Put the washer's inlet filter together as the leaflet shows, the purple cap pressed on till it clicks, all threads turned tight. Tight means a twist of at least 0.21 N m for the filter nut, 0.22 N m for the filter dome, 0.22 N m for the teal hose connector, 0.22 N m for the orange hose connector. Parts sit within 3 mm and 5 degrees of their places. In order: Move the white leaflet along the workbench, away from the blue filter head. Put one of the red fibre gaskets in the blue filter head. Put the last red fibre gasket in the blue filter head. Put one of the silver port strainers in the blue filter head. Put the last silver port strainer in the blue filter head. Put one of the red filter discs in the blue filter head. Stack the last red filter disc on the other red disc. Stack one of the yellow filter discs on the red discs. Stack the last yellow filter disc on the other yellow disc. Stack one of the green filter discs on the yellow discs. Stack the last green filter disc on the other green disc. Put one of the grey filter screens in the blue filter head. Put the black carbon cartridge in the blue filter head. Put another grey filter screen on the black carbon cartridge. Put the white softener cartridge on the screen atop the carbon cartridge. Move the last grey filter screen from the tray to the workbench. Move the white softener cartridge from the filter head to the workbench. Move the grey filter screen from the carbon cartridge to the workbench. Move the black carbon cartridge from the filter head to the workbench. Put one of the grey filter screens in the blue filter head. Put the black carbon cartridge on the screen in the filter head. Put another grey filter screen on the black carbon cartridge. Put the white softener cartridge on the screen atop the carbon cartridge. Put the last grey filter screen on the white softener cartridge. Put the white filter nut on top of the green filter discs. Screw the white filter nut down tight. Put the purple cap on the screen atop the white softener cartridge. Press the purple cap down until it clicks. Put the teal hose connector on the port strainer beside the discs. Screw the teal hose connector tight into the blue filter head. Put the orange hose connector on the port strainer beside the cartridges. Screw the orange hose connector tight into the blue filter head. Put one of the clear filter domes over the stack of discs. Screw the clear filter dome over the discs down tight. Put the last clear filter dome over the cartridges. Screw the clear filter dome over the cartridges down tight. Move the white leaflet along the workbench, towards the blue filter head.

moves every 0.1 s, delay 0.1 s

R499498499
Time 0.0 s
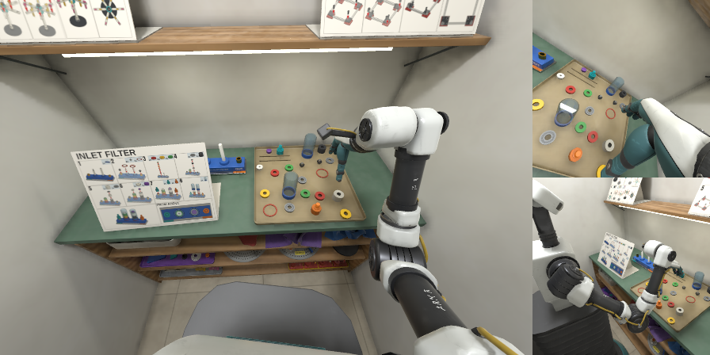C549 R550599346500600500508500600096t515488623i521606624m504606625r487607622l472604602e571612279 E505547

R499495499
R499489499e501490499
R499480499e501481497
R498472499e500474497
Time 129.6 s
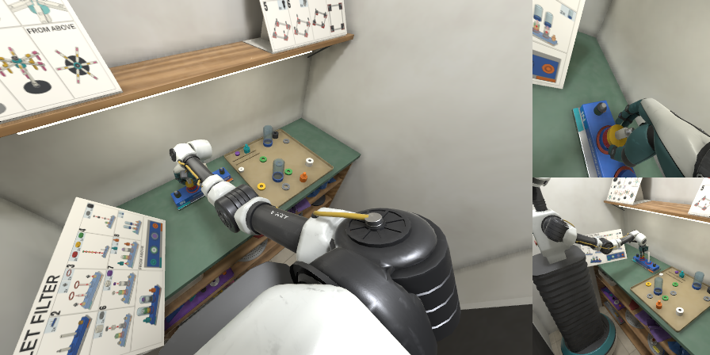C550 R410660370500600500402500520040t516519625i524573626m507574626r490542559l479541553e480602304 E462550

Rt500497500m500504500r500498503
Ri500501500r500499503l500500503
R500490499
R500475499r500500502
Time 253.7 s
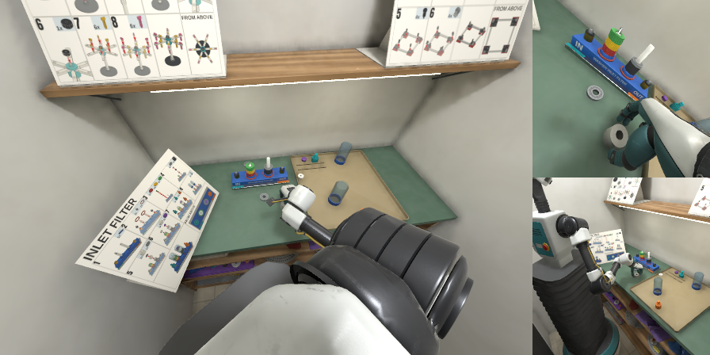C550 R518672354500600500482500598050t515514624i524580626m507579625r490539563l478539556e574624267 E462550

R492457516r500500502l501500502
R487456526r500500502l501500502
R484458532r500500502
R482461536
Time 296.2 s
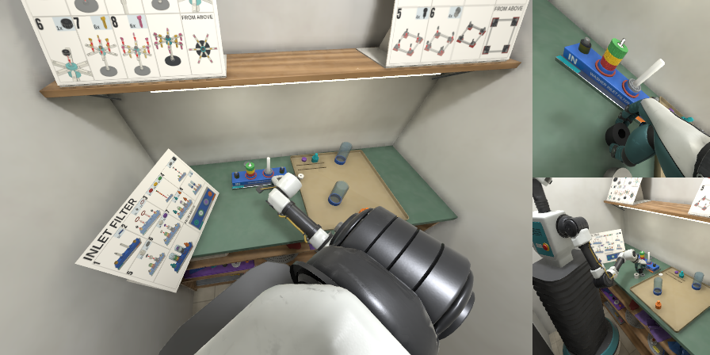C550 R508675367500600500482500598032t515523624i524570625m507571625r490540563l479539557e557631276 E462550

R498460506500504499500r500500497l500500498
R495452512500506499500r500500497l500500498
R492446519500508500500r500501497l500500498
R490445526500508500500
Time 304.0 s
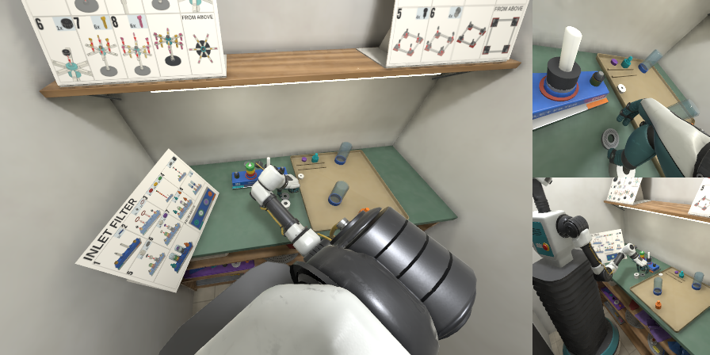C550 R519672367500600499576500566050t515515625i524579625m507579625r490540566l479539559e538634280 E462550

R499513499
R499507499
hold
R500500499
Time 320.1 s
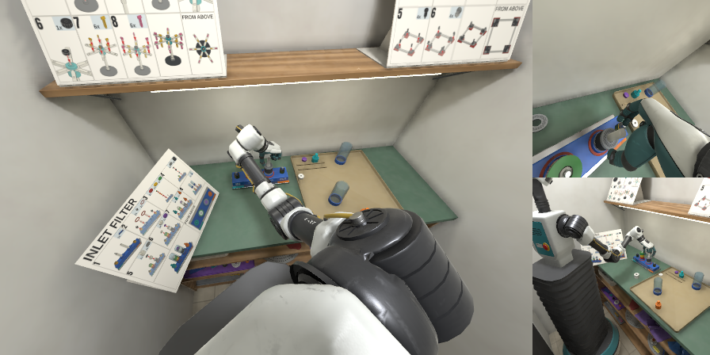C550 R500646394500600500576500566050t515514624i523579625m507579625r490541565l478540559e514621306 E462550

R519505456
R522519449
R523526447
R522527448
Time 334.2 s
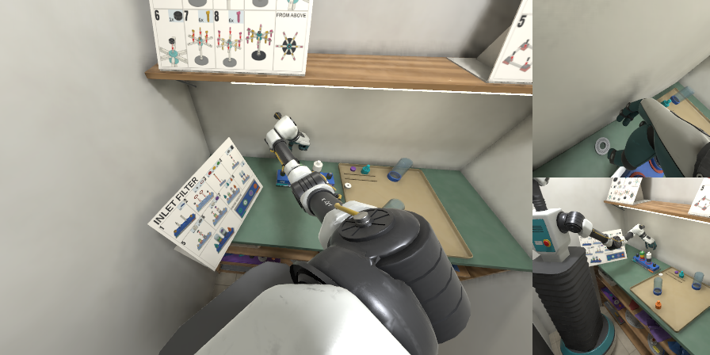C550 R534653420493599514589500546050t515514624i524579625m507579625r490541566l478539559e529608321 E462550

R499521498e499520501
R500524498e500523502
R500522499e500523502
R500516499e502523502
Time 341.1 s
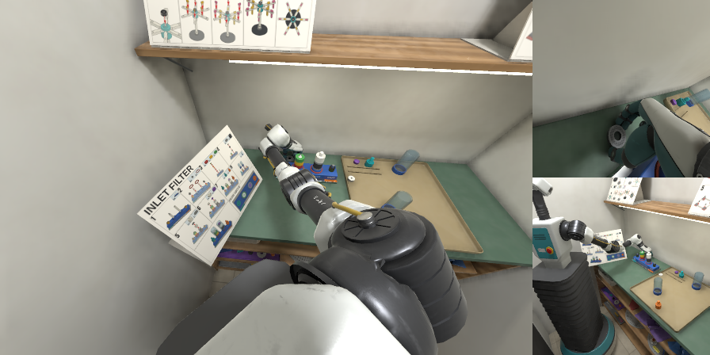C551 R529666416499600500582500558038t515518625i524572625m506570625r490541566l478539559e522607322 E462550

R500504497l501500497
R500503497r500500497
hold
R500502497i500497499m500498499r500501498l500501499
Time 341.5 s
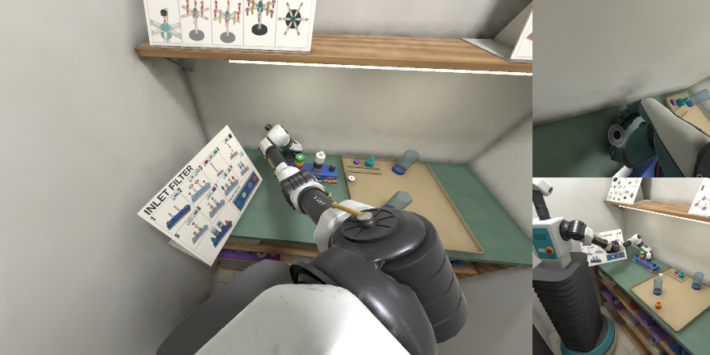C551 R529666416500600500582500557034t515521624i524571625m506569625r490540563l479539556e522607322 E462550

R500501497
R500500497
R500499497t500505499m500499500r500500499l500500499
hold
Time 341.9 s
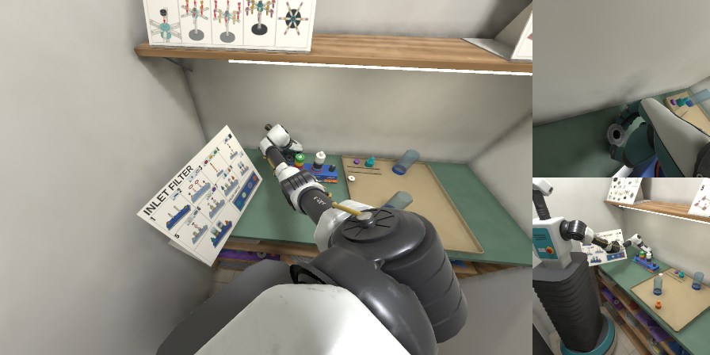C551 R529666415500600500582501557033t515521624i524570625m506568625r490541561l479540555e522607321 E462550

R500497497
R500496497
R500495498
R500493499
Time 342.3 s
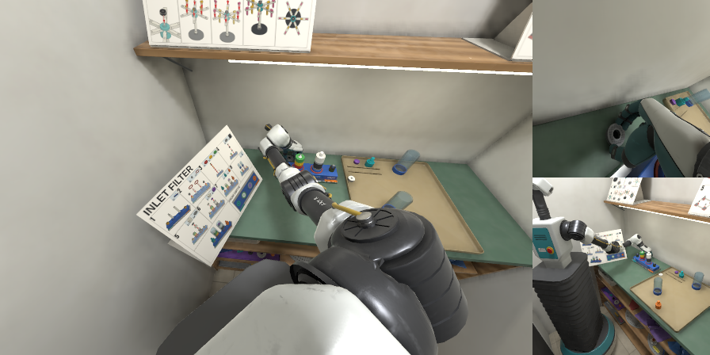C551 R529666415500600499582500557033t515522624i524571625m506569625r490541561l478540555e522608321 E462550

R500491499
R500490498
R500491498
R500492498
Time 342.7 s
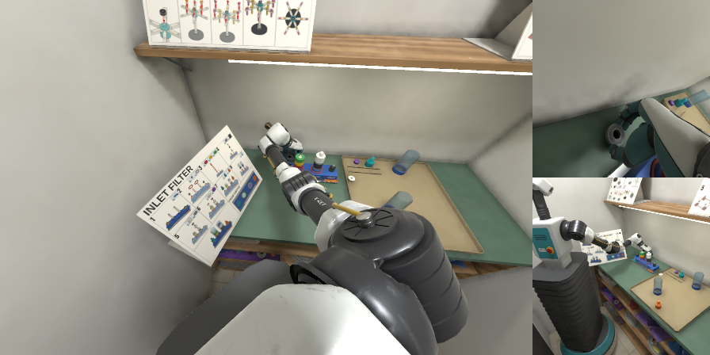C551 R529663415500600500582500557033t515522624i524571625m506569625r490541561l478540555e523608321 E462550

R500493499
hold
hold
hold
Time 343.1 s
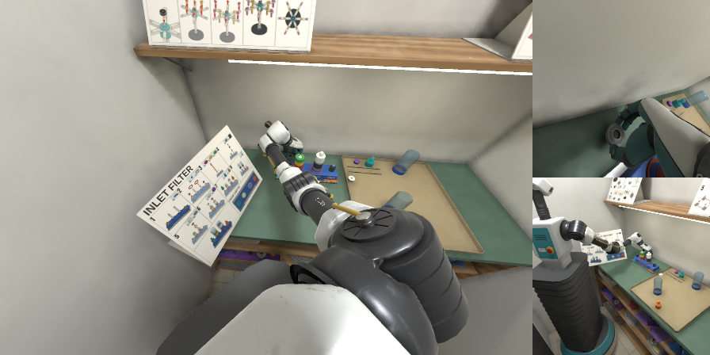C551 R529662415500600500582500557033t515522624i524571625m506569625r490541561l478540555e523608321 E462550

R503484495500501500500
R508469491
R515457485500502500500
R521455479500502500500
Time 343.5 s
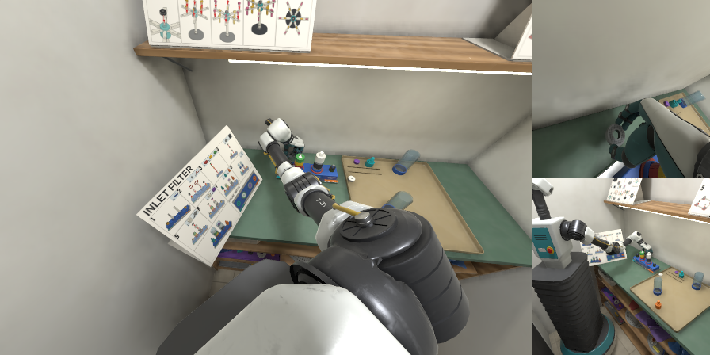C551 R530657414500600500582500557033t515522624i524571625m506569625r490541561l478540555e526609319 E462550

R525455476500502500500
R527457474500502500500
R529458473499502500500
R530460471499502500500
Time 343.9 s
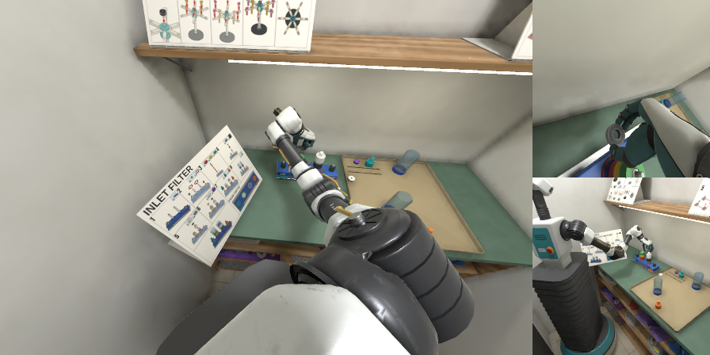C551 R540638405500600501584500554033t515522624i524571625m506569625r490541561l478540555e546611316 E462550

R532463470499503500500
R532469470499503500500
R528482474499503500500
R522496478499503500500
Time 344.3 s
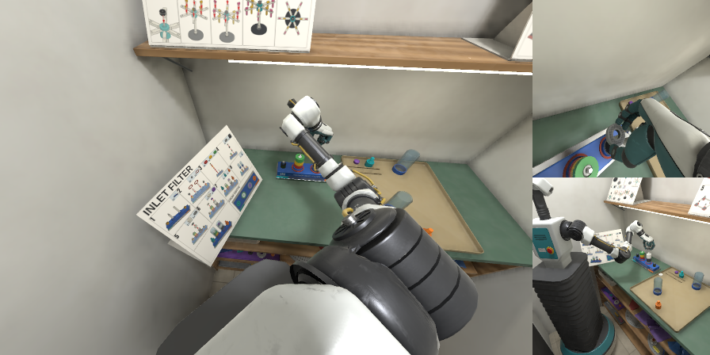C551 R553626394500600500586500551033t515522624i524571625m506569625r490541561l478540555e571602313 E462550

R512502486
hold
R500499499
hold
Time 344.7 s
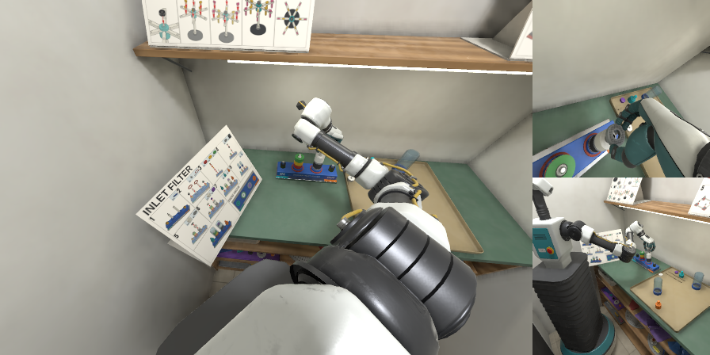C551 R557626390500600500587500549033t515522624i524571625m506569625r490541561l478540555e579595311 E462550

hold
hold
R499500497
R499502496
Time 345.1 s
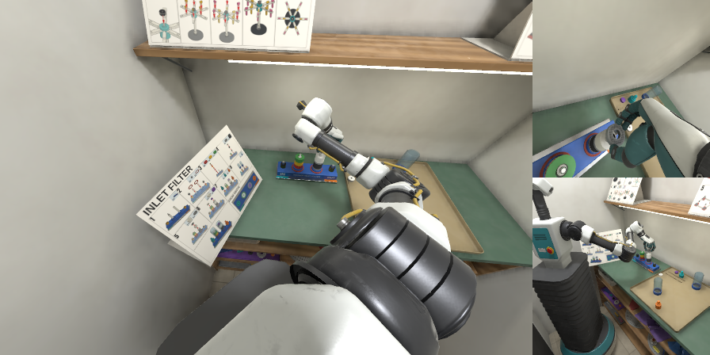C551 R557626389500600500587500549033t515522624i524571625m506569625r490541561l478540555e580594311 E462550

R499504497
R499506499
R499509499
R499510499
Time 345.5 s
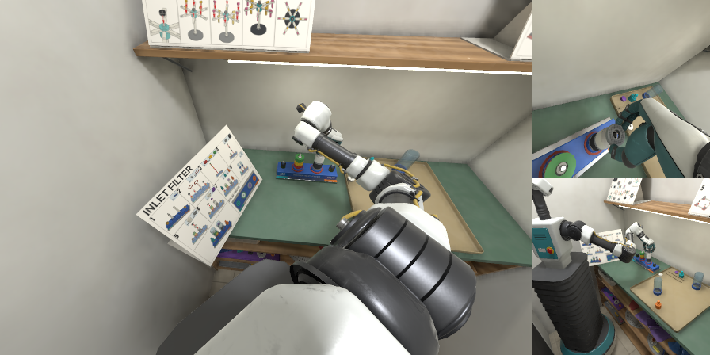C551 R557629389500600500587500549033t515522624i524571625m506569625r490541561l478540555e580596310 E462550

R499510499
R499509499
R499505499
hold
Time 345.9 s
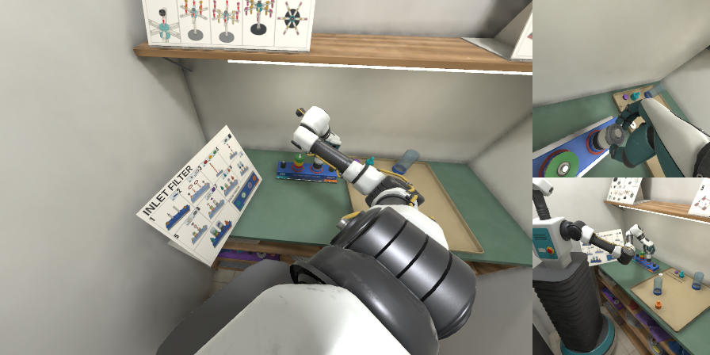C551 R557633389500600499587500549033t515522624i524571625m506569625r490541561l478540555e578599309 E462550

hold
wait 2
Rt501503500i499497500m500497499
R499498500
hold
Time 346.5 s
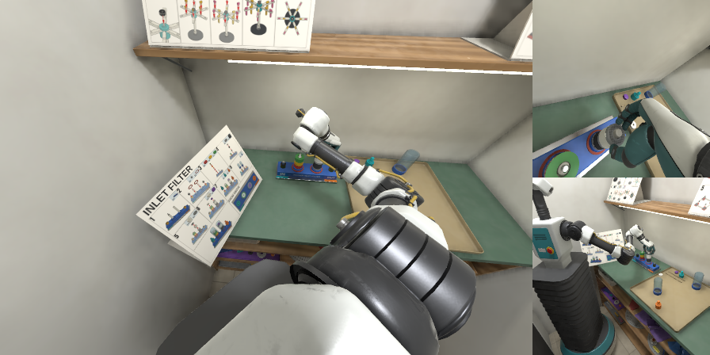C551 R557633389500600500587500549033t515521624i524571625m506568625r490541561l478540555e578599308 E462550

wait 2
Rt500502500i500499500m500499500
Rt500501500i500501500m500501500
Rt500498500i500502500m500502500
Rt500496500i500504500m500504500
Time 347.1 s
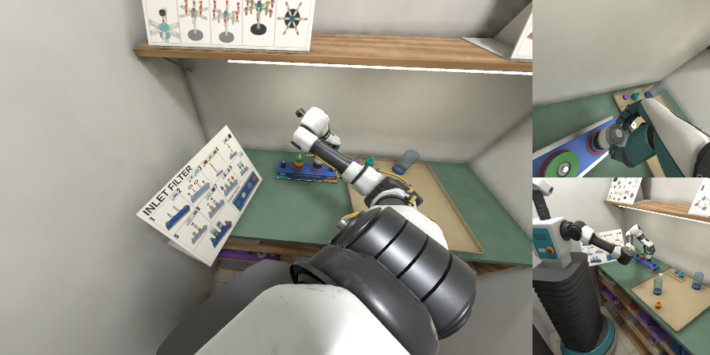C551 R557633389500600500587500549034t515521625i524571625m506569625r490541561l478540555e578599309 E462550

Rt500494500i500506500m500508500r500500501l500500501
Rt500496500r500500502l500499502
Rt500499500r500499504l501499503
Rl501499503
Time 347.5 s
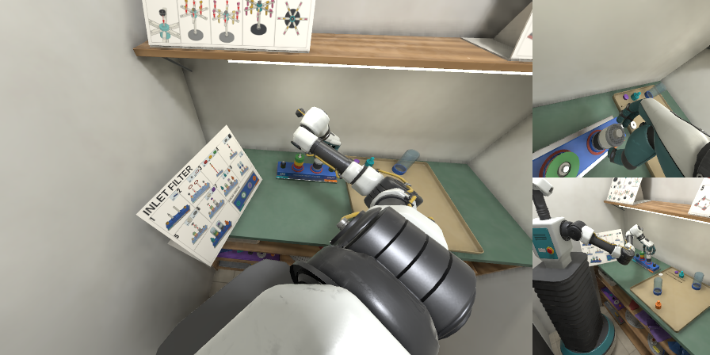C551 R557633389500600500587500549047t515516625i524578625m506577625r490540563l478539557e578599309 E462550

R499492501500498500500r500500502
R497481506500496500500r500500502l500500502
R495478518501492500500
R491487534500487500500
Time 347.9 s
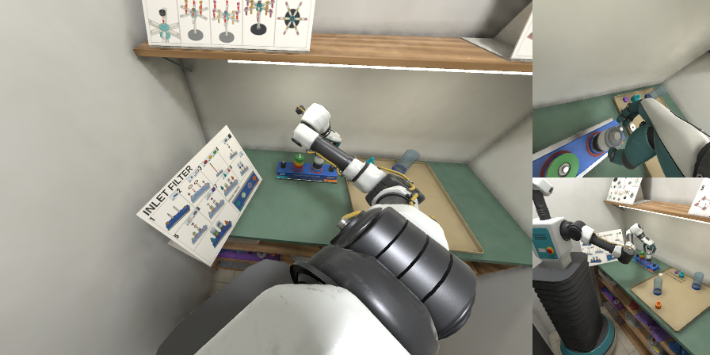C551 R557629391500600500585500552046t515516625i524578625m506577625r490540566l479539559e578598310 E462550

R488498542500484500500
R487504539500484499500
R491504527501488499500
R496502513501493499500
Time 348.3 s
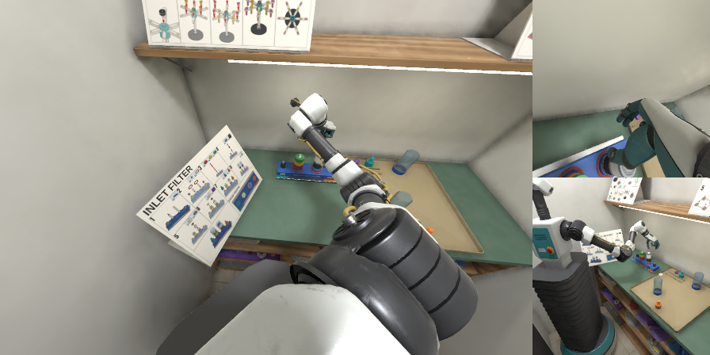C551 R553629405500600499573501568046t515516625i524578625m506577625r490540566l479539560e565603315 E462550

hold
hold
hold
hold
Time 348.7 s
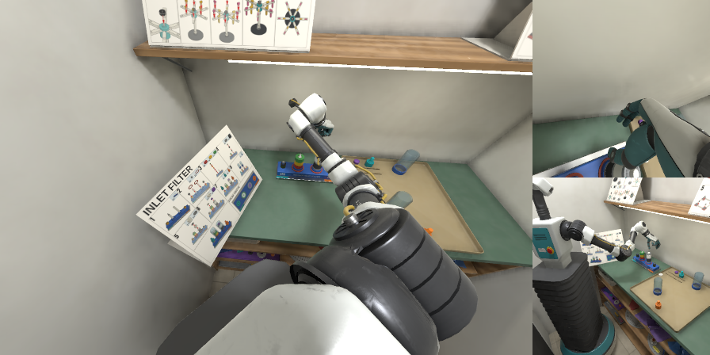C551 R552629408501600500570500571046t515516625i524578625m506577625r490540566l479539560e561604317 E462550

hold
B499499500
B496495499
B492490498
B488485496
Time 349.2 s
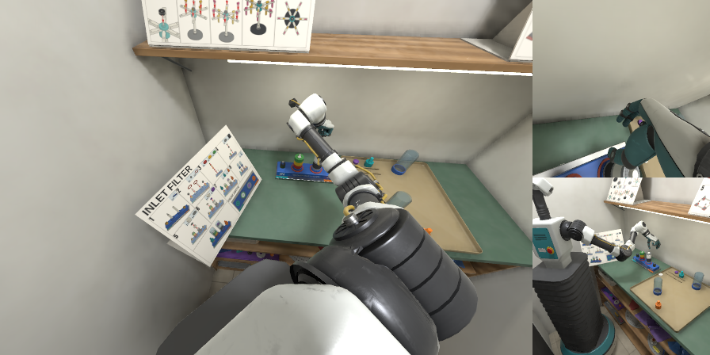C551 R553629408501600500571500571046t515516625i524578625m506577625r490540566l479539560e563604316 E462550

B484481495
B480477495
B477473494
B475471493
